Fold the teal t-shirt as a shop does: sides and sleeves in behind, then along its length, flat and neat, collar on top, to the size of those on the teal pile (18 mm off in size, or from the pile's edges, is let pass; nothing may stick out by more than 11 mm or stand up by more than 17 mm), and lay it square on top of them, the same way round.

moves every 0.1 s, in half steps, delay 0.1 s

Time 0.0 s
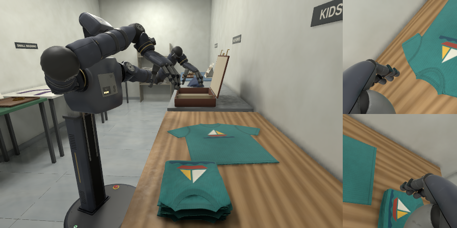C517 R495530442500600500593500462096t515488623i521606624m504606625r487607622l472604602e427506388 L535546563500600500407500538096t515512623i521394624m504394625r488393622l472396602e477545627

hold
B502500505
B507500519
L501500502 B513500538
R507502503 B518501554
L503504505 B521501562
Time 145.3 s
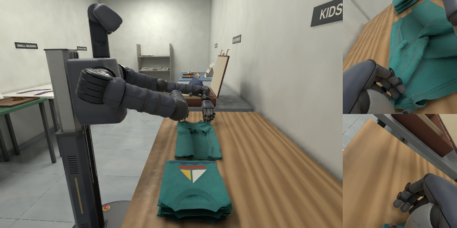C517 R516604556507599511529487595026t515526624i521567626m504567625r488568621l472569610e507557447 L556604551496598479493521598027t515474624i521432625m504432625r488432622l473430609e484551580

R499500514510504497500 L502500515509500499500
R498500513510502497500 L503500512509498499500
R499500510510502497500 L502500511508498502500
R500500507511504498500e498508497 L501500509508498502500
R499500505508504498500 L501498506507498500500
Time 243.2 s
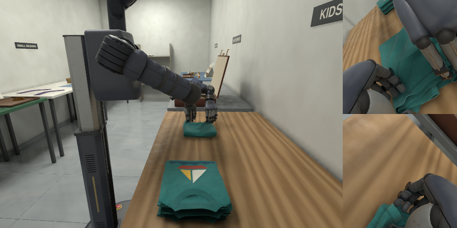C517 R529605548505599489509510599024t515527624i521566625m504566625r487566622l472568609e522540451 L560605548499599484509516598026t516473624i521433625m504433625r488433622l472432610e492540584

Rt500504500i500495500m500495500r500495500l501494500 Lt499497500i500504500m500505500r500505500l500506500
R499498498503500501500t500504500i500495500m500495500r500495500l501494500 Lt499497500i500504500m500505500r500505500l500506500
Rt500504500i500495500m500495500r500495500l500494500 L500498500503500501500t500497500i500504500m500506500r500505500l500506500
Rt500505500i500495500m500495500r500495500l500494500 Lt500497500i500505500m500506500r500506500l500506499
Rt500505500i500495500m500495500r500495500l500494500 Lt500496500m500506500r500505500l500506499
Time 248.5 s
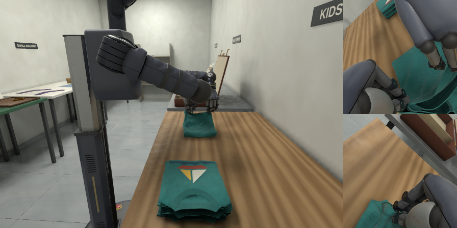C517 R527584539505600497509502600000t514544624i523552626m505550626r487547622l472549610e530535436 L559584539500600496509504599000t512453623i521452625m504450627r488453621l472451609e492532590

R496464470503500501500 L495466465
R496466467 L496468463503500501500
R495470465 L496470463503500501500
R497474464500500500500 L496472463e514486496
R497476464 L496476463
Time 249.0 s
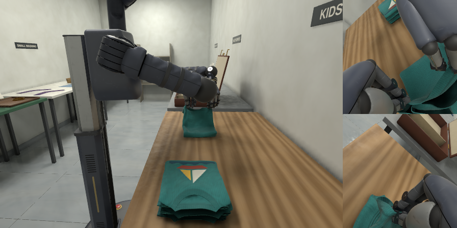C517 R526575531505600499509500600000t514544624i523552626m505550626r487547622l472549610e533533428 L558575530500600499509501600000t512453623i521452625m504450627r488453621l472451609e494529589

R496480467 L496480463
R496484470500500500500 L495484465
R497486472 L496488470
R495488477 L496490474
R499494487 L498494485
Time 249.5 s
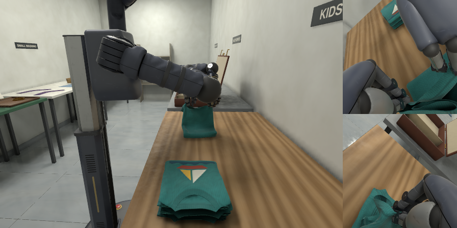C517 R525570522506600499509500600000t514544624i523552626m505550626r487547622l472549610e534531420 L557570520500600500509500600000t512453623i521452625m504450627r488453621l472451609e498528587

R500498496
hold
hold
hold
L500500500502500499500
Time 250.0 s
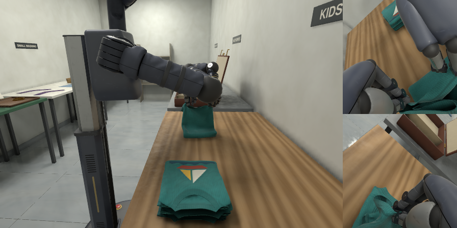C517 R525569520505600499509500600000t514544624i523552626m505550626r487547622l472549610e534531418 L557570519500600499509501600000t512453623i521452625m504450627r488453621l472451609e498528587

hold
hold
hold
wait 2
L497492495
R501498497 L497484490
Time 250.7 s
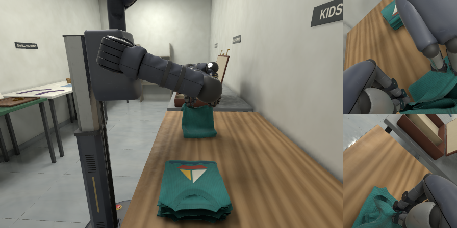C517 R525569520505600499509500600000t514544624i523552626m505550626r487547622l472549610e534531418 L557570519500600500509500600000t512453623i521452625m504450627r488453621l472451609e498528587

L497478488
R501496495 L495476484
R501496495 L495476480
R501494495 L494478478
L493480476
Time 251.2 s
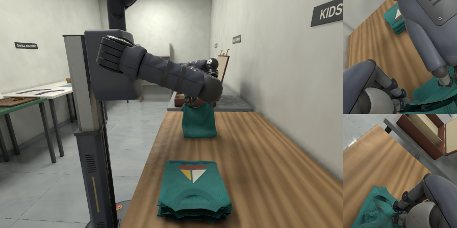C517 R525569519505600499509500600000t514544624i523552626m505550626r487547622l472549610e535530417 L555563514500600500509500600000t512453623i521452625m504450627r488453621l472451609e500526586

R501496497 L492484475
R500496496 L492488472
R501496495 L493490474
R500498496 L493492476
R501498497 L495496480
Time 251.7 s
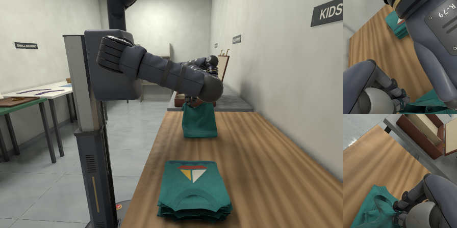C517 R525568518505600499509500600000t514544624i523552626m505550626r487547622l472549610e535530416 L554560508500600500509500600000t512453623i521452625m504450627r488453621l472451609e502526584

L497498488
hold
hold
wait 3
R499502503 L501506506
R500506504 L504514514
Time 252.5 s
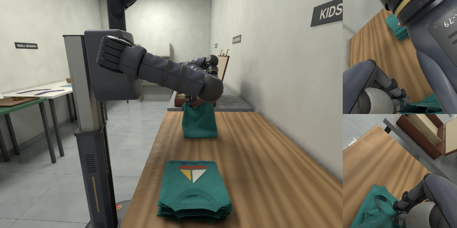C517 R526568518505600499509500600000t514544624i523552626m505550626r487547622l472549610e535530416 L553560506500600500509500600000t512453623i521452625m504450627r488453621l472451609e503526583

R501510509 L505518520
R502514511 L506520522
R502514511 L507524524
R503516512 L508526525
R504516514 L508528528
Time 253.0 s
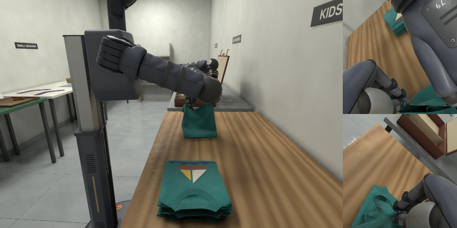C517 R526571521505600499509500600000t514544624i523552626m505550626r487547622l472549610e534531418 L555566511500600500509500600000t512453623i521452625m504450627r488453621l472451609e501527584

R502518515 L508528528e489502509
R503520517 L508530528
R501522518 L508530528
R503522517 L508532528
R501520518 L508530528
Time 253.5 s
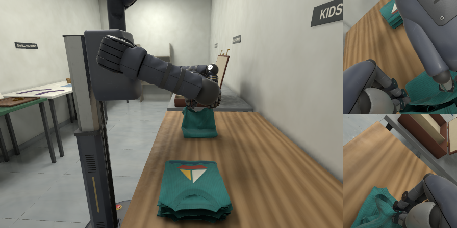C517 R527576525505600499509500600000t514544624i523552626m505550626r487547622l472549610e533533422 L557574519500600500509500600000t512453623i521452625m504450627r488453621l472451609e498529586

R501520518 L507528526
R501520518 L506526525
R501520518 L504524521
R502518515 L503522520
R502516511 L503518517
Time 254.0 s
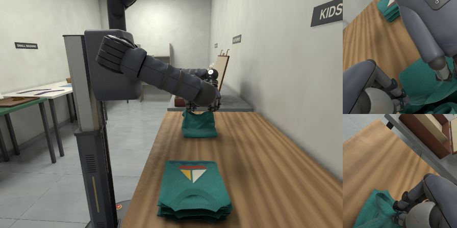C517 R527582530505600499509500600000t514544624i523552626m505550626r487547622l472549610e531536427 L559582526500600500509500600000t512453623i521452625m504450627r488453621l472451609e496532587

R501514509 L503514512
R500508507 L501508506
hold
hold
hold
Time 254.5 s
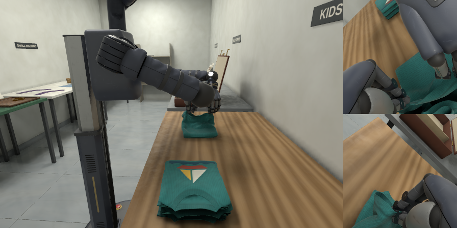C517 R528584532505600499509500600000t514544624i523552626m505550626r487547622l472549610e531537428 L559583528500600500509500600000t512453623i521452625m504450627r488453621l472451609e495532587

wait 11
R500506504 L500506504
R499512510 L500514512498500501500
R498518515498500501500 L500520516496500500500
R500520519 L500520519
R500522519497500499500 L501522521497500499500
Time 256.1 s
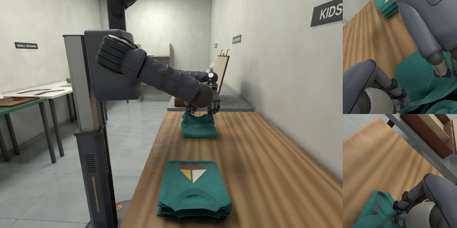C517 R528587534505600499509501600000t514544624i523552626m505550626r487547622l472549610e529539431 L559587530500600498509502600000t512453623i521452625m504450627r488453621l472451609e494534587

R500524519497500499500 L501524521496500500500
R498524520 L501526521496500500500
R499524517498500501500 L501526521496500500500
R499524517497500499500 L500526519496500500500
R499524514497500499500 L499524517496500500500
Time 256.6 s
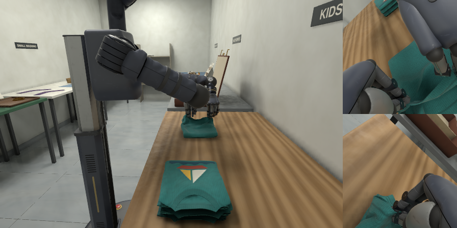C517 R528593539505600497509503600000t514544624i523552626m505550626r487547622l472549610e527540436 L560593535500600495509505599000t512453623i521452625m504450627r488453621l472451609e493536587

R499520514497500499500 L500522516
R498520513 L499522514497500499500
R497518511498500501500 L500520512496500500500
R498516508 L499516510e500500500
R500512507497500499500 L500514507497500499500
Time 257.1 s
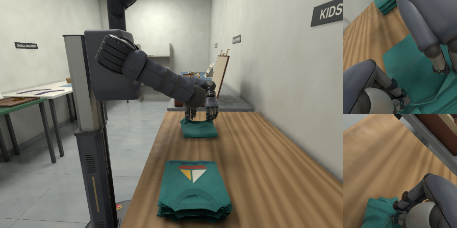C517 R527599542505600494509505599000t514544624i523552626m505550626r487547622l472549610e525542441 L559599539499600491509509599000t512454623i521452625m504450627r488453621l472451609e492538586

R499510505 L500510507
L499506503498500501500
R500502500
hold
hold
